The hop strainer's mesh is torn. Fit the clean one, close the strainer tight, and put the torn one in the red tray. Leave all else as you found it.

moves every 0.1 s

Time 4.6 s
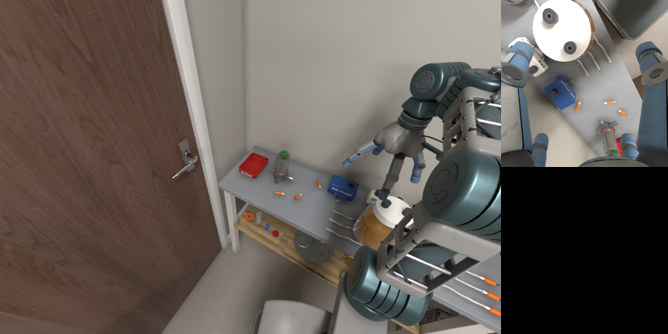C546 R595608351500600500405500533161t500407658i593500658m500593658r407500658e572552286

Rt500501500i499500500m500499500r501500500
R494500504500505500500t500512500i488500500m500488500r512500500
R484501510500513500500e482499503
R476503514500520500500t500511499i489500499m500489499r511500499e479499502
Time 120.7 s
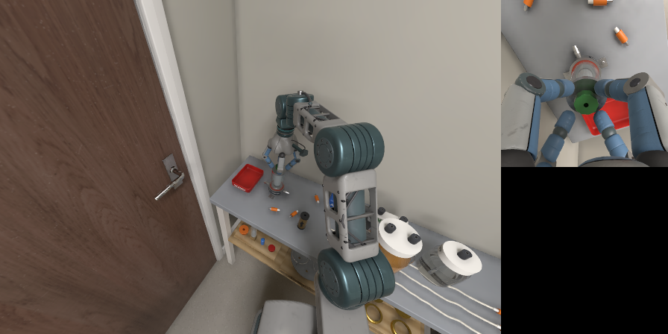C546 R529644392500600500401500515043t500469658i531500658m500531657r468500657e546565323

R500500499500447499500
R500500499500447500500
R501500500500447500500
R501500500500447500500
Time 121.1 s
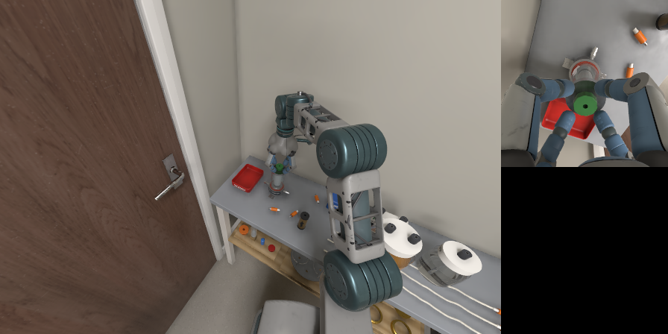C546 R529644392500600500426500433043t500469658i531500658m500531657r468500657e547566323

R499499500500447500500
R500499500500451500500
R500500500500469500500
hold
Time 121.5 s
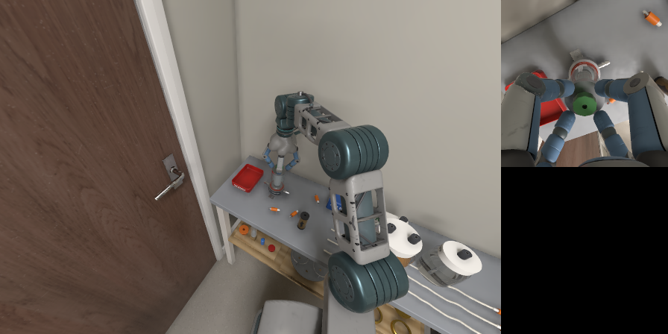C546 R529644392500600500482500402043t500469658i531500658m500531657r468500657e549567323

R500500500500498500500
hold
hold
Rt500505500i495500500m500496500r505500500
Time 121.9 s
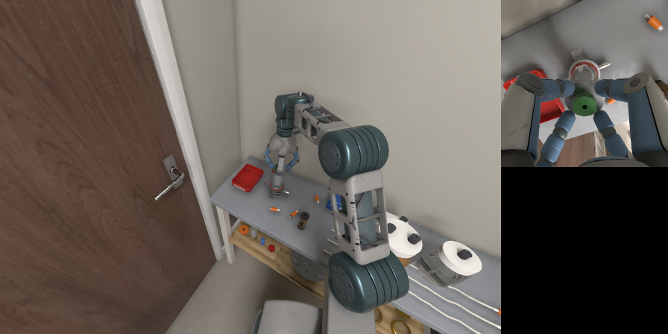C546 R529644392500600500484500401043t500469658i531500658m500531657r468500657e549567323

hold
Rt500505500i495500500
Rt500506500i495500500m500496500r505500500
Rt500505500i495500500m500496500r505500500
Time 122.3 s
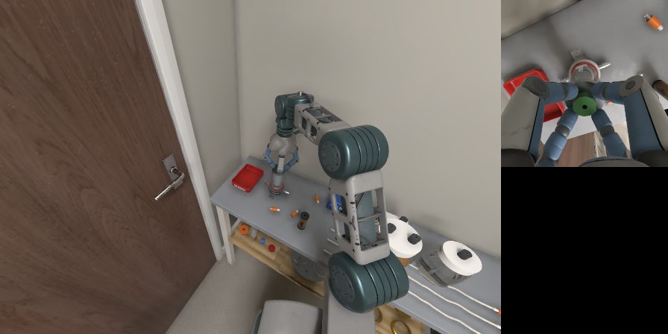C546 R529644392500600500484500401033t500475658i526500658m500527657r474500657e549567323

Rt500506500i495500500r505500500
Rt500506500i495500500m500499501r499500500
Rt500503498i495500498m500496498r505500498
Rt500508495i487500493m500487494r514500493
Rt500510494i484500492m500483492r518500492
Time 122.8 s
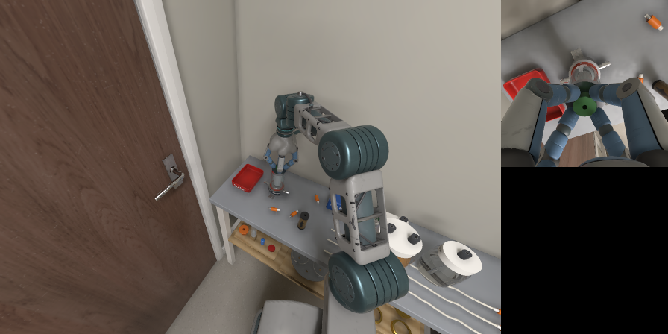C546 R529644392500600500484500401026t500479657i522500657m500524657r476500657e549567323

R500500500500504500500
R500499500500522500500
R500499500500542500500
R500499500500552500500t500510495i484500492m500484493r517500492
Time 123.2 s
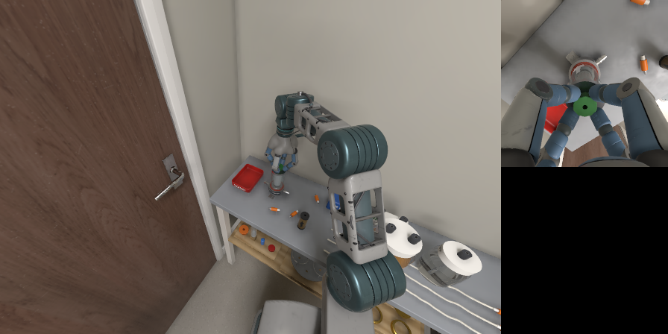C546 R529644392500600500454500411026t500479657i522500657m500524657r477500657e548566323

R500499500501554500500t500512494i481500490m500482491r519500491
R500499500501555500500t500513494i479500489m500480490r521500490
R499499501500555500500t500514493i478500488m500479489r522500489
R499499501500554500500
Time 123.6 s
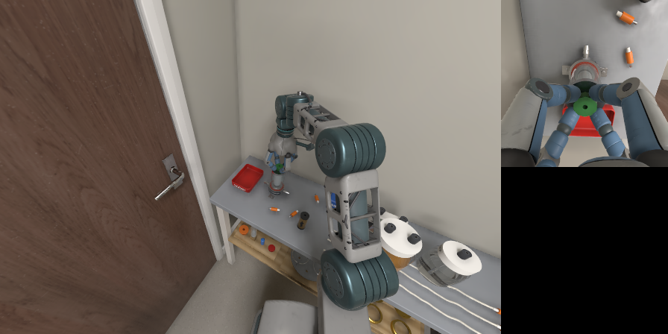C546 R529644392500600500402500481025t500480657i522500657m500524657r477500657e546565323

R499499501500554500500
R500499502501554500500
R500499502500554500500
R500499502500555500500
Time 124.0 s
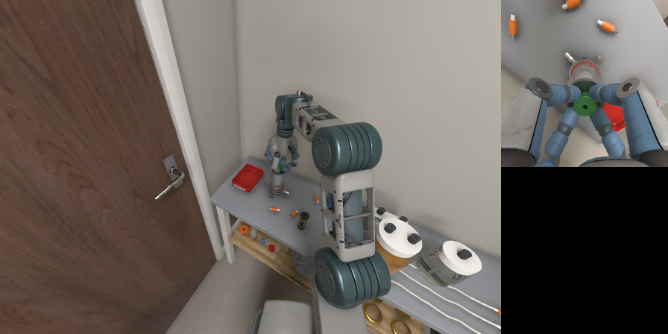C546 R529644391500600499418500557025t500480657i522500657m500524656r478500657e544564323

R500499502501555500500
R500499502501555500500
R501499503500554500500
R501499503500554500500
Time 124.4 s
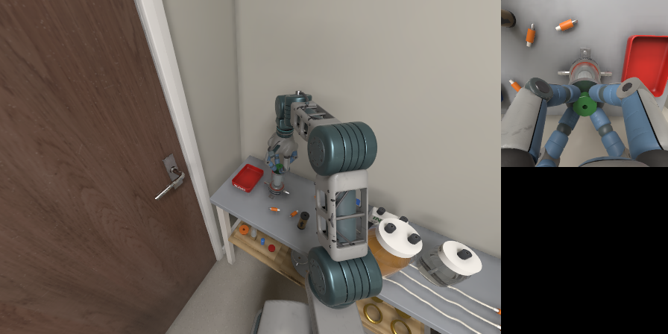C546 R529644391500600499484501599025t500479657i521500657m500524656r477500657e542564323

R501499503501555500500
R501499503501555500500
R502499502501554500500
R502499502501554500500
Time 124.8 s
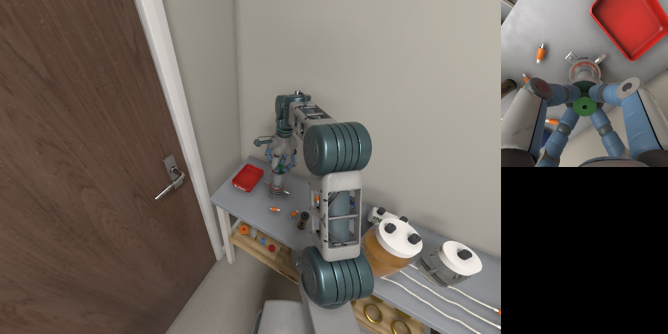C546 R529644391500600500552500585025t500479657i521500657m500524656r477500657e539563322

R502499502500555500500
R502499502500555500500
R502499501500555500500
R503499501501555500500
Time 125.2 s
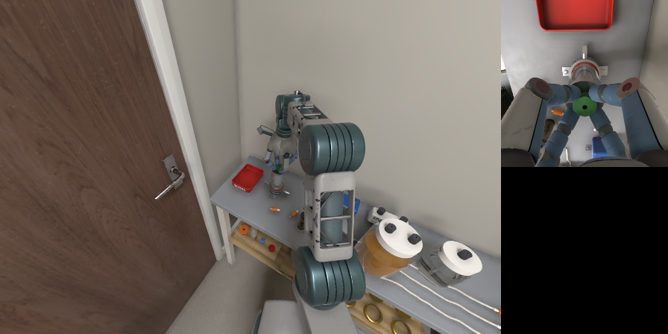C546 R528644392500600500599501511025t500480657i521500657m500524656r477500657e536563322

R503499501500554500500
R502499500500554500500
R502499500500555499500
R502499500500555499500
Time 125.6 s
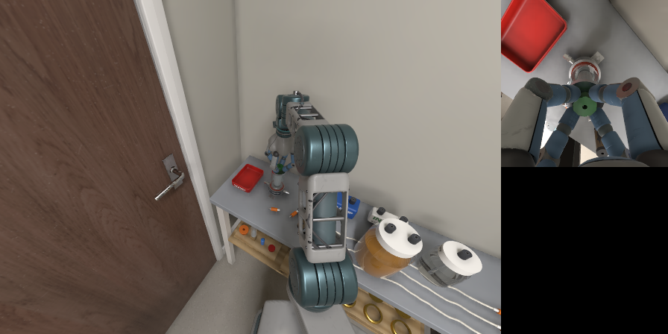C546 R529644392500600500577500436025t500480657i521500657m500524656r477500657e534564321

R502499500500551500500
R502499500500532500500
R501499500500512500500
hold
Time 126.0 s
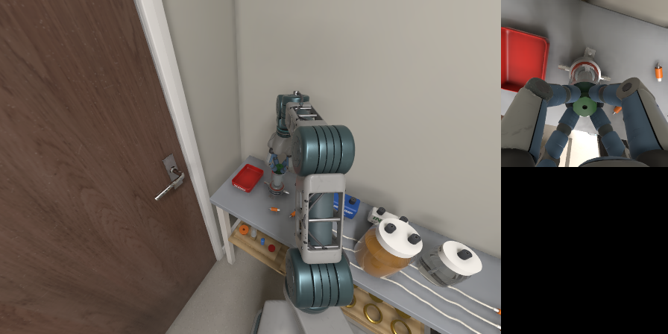C546 R529644392500600500547500412025t500480657i521500657m500524656r477500657e532564321

hold
Rt500510496i483500492m500484493r517500492
R501499499500498500500t500503499i494500498m500495498r506500498
R501499499500494500500t500499500i501500500m500501500r499500500
R501500500500487500500t500497500i503500500m500503500r497500500
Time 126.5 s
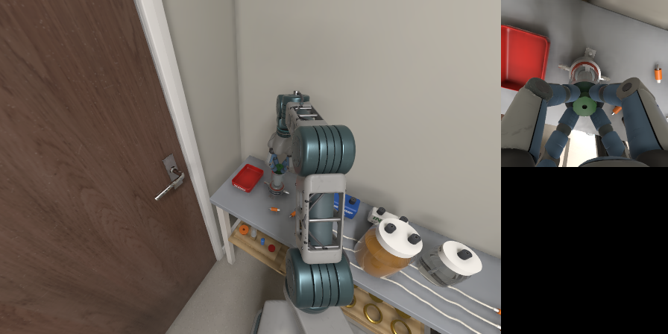C546 R529644392500600500549500413027t500479657i522500657m500524657r476500658e533564321

R501500500500471500500t500495500i505500500m500505500r495500500
R500500499500456500500t500491499i509500499m500509500r492500499
R500500499500449500500t500492500i508500500m500507500r492500499
R500500500500447500500t500495500i505500500m500502501r497500500
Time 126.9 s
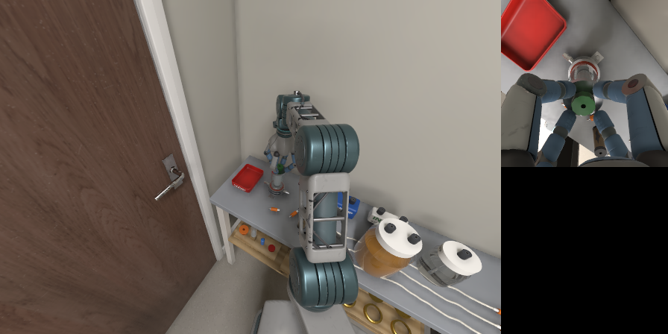C546 R529644392500600500589500454043t500470657i530500657m500532657r468500657e534564322

R500500500500447500500
R500500500500447500500
R500499500500448500500
R500499500500448500500
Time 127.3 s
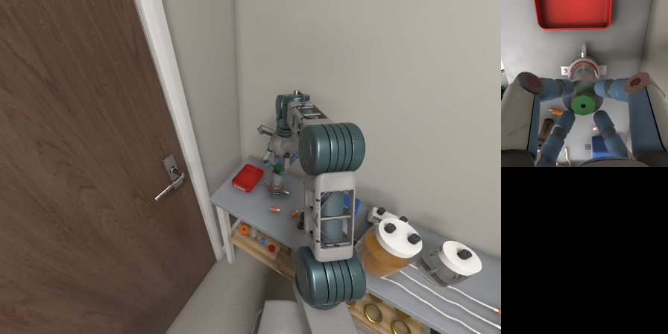C546 R529644392500600500595500530044t500469657i531500657m500531658r468500657e537563322

R500500500500447500500
R500500500500447500500
R501500500500448500500
R500500500500448500500
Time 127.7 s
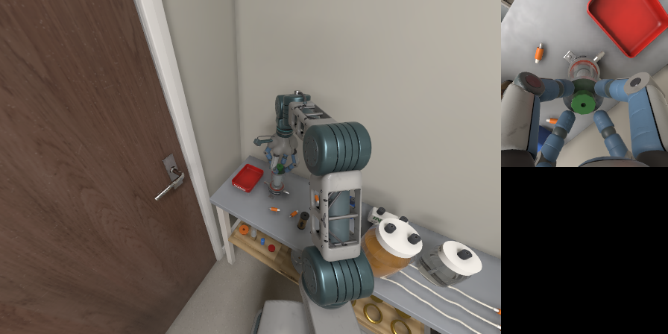C546 R529644392500600500555500584044t500469657i531500657m500531658r468500657e539563322

R500500500500447500500
R500500500500447500500
R501500500499448500500
R500500500499448500500
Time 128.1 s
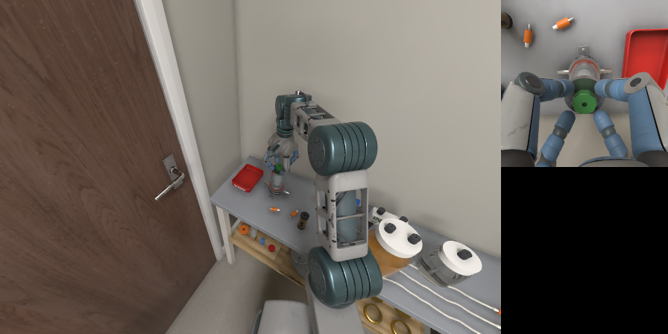C546 R529644392500600500470500596044t500469657i531500657m500531658r468500657e542564322

R500500500500448500500
R500500500500448500500
R500500500500448500500
R500500500500447500500
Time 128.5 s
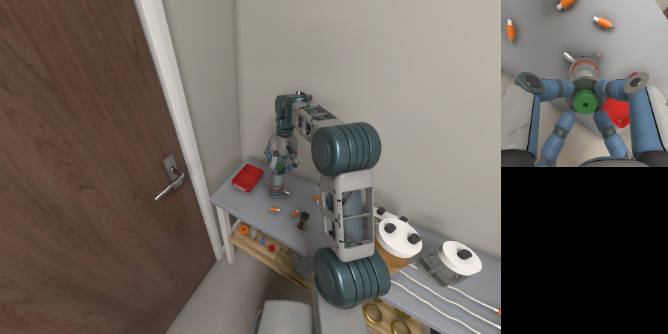C546 R529644392500600500412500548044t500469657i531500657m500531658r468500657e544564323

R500499500500447500500
R501499500500448500500
R500500500500448500500
R500500500500447500500
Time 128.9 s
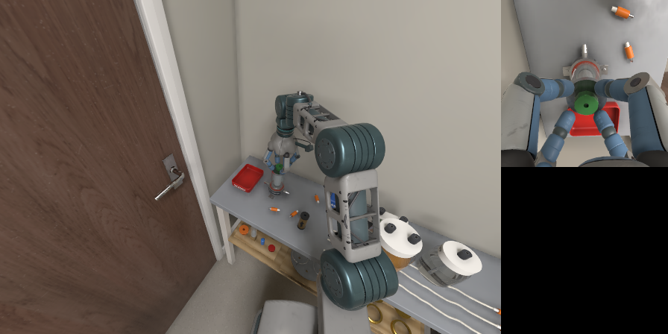C546 R529644392500600500404500472044t500469657i531500657m500531658r468500657e546565323

R500500499500447500500
R500500499500451500500
R500500500500470500500
R500500501500489500500
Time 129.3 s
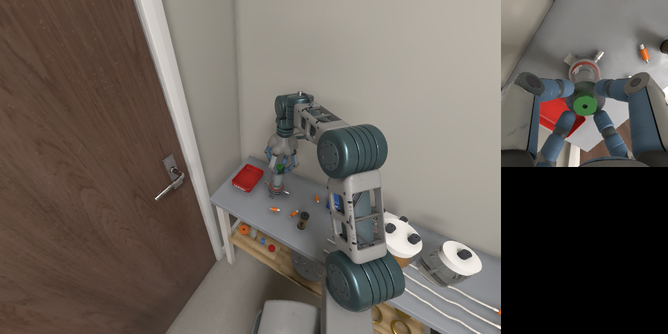C546 R529644392500600500441500419044t500469657i531500657m500531658r468500657e548566323

R500500500
hold
Rt500504500i496500500m500494500r505500500
hold
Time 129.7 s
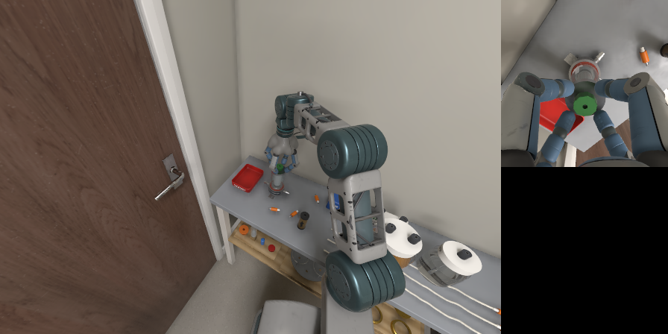C546 R529644392500600500442500418042t500469657i531500657m500530658r469500658e548566323

Rt500504500i496500500m500494500r505500500
Rt500504500i496500500m500494500r505500500
Rt500504500i496500500m500494500r505500500
Rt500504500i496500500m500499499r505500500
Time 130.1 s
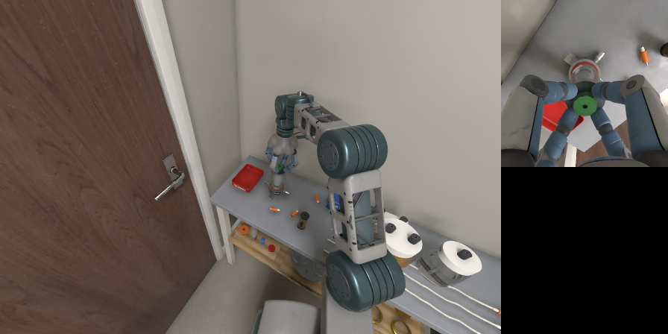C546 R529644392500600500442500418032t500474657i526500657m500525658r474500658e548566323

Rt500504500i496500500m500500499r505500500
Rt500504500i496500500r500500499
Rt500502500i501500500r500500499
Rt500510495i483500492m500481491r519500491
Rt500518490i470500483m500467482r533500482
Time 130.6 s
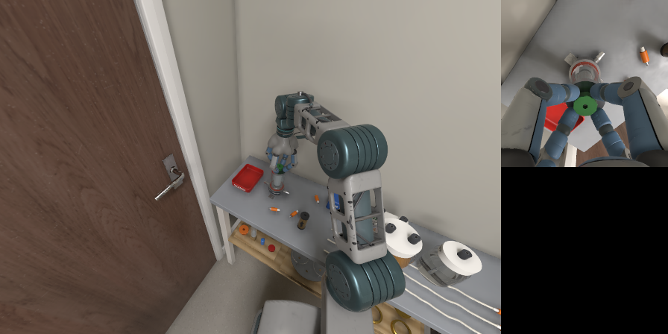C546 R529644392500600500442500418027t500479657i523500657m500525658r477500657e548566323

Rt500520488i468500480m500465479r535500479
R500499500500504500500t500519489m500467480r533500480
R500499500500522500500
R500499500501541500500
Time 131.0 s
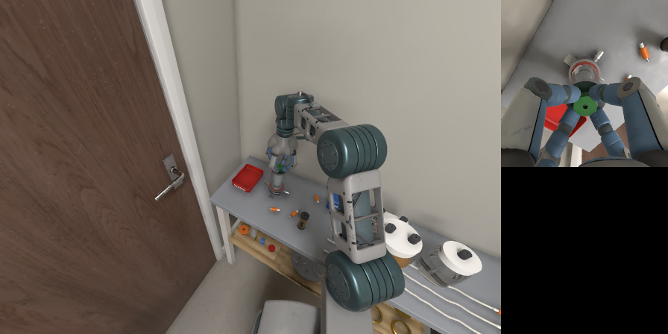C546 R529644392500600500437500422025t500480656i522500657m500523657r478500657e548566323

R500499500501550500500t500520489i467500479m500465478r535500478
R500499500500553500500t500522486i464500475m500462474r538500474
R500499501500553500500t500525484i460500471m500458470r541500470
R500499501500553500500t500526483i459500469m500457468r543500468
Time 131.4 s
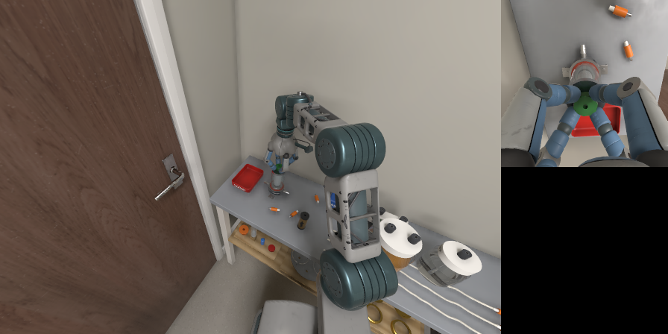C546 R529644392500600500400500494024t500480656i522500657m500523657r479500657e546565323

R500499501500553500500
R500499501500553500500t500526484
R500499501500552500500
R500499502500552500500
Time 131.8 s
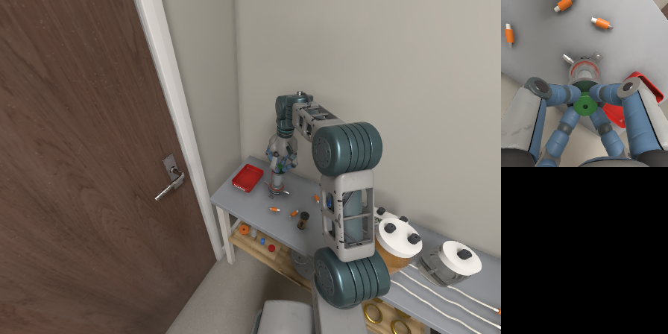C546 R529644391500600500425500566024t500480656i522500657m500523657r479500657e544564323

R500499502500553500500
R500499502500553500500
R500499502500553500500
R501499502500553500500
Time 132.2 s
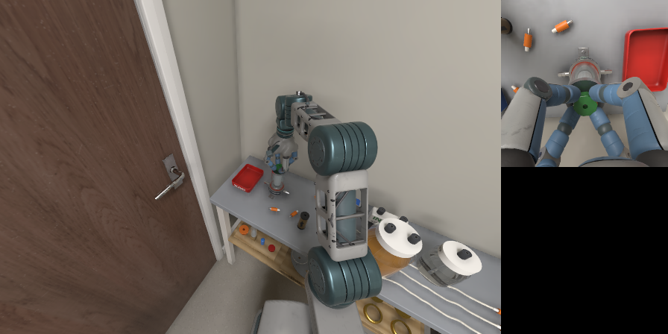C546 R529644391500600500493500600024t500480656i521500657m500523657r479500657e541563322

R501499502500553500500
R501499502500551500500
R501499502500544500500
R502499502500536500500
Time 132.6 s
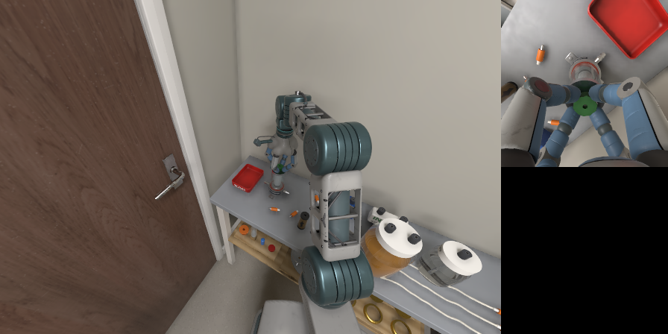C546 R529644391500600500555501583024t500480656i521500657m500523657r479500657e539563322

R502499502501532500500
R502499502501531500500
R502499502500531500500
R502499502500532500500
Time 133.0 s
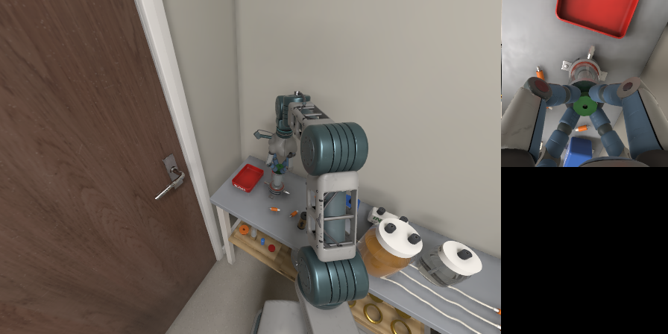C546 R529644392500600500590500544024t500480656i521500657m500523657r479500657e537563322

R502499502500532500500
R502499502500531500500
R502499501500531500500
R502499501501531500500
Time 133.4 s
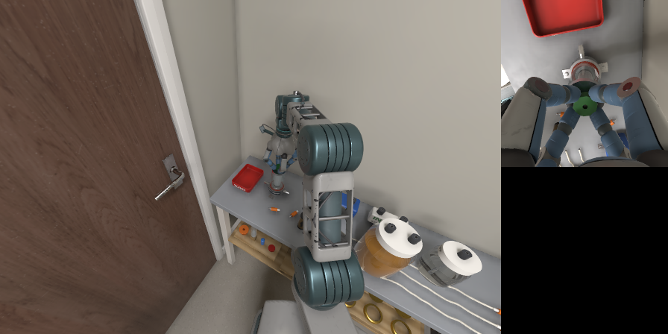C546 R528644392500600499600500500024t500480656i521500656m500523657r478500657e536563322

R503499501501532500500
R503499501500531500500i459501468m500457469r543501468
R503499501500523500500
R502499501500516500500
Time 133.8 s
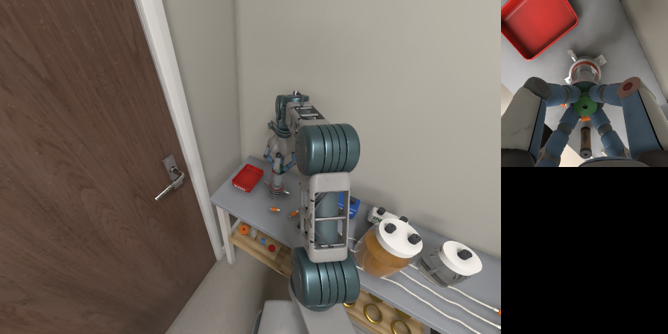C546 R529644392500600500592500461024t500480656i521500656m500523657r478500657e534564322

R502499501501513500500
R502499501501512500500
R500500500500499500500
hold
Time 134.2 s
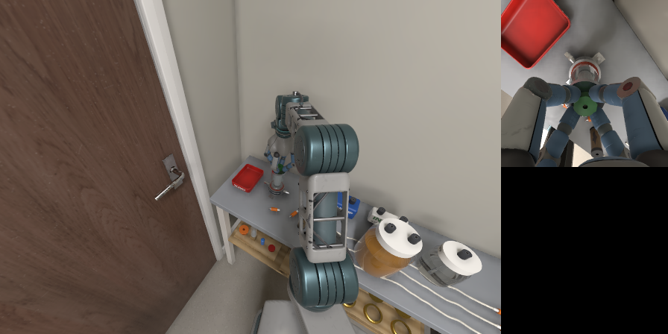C546 R528644392500600500588500453024t500480656i521500656m500523657r479500657e534564322

hold
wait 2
R501499500t500522487i463501474m500462474r538501474
R501498500500499500500t500510496i483500492m500483492r517501492
R501492500501493500500t500499500i501500500m500501500r499500500
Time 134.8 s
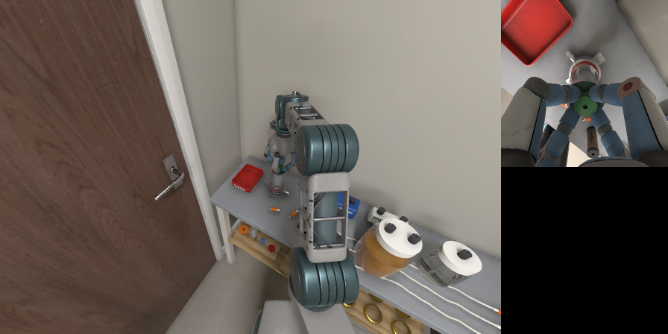C546 R528644392500600499590499455025t500480656i522500657m500523657r478500657e534564322

R501485498501485500500t500497500i503500500m500503500r497500500
R503477494501474501500t500496499i504500499m500504499r496500499
R506476487500465501500t500491500i509500500m500508500r491500499
R510485479499459500500t500492501m500507500r492500500
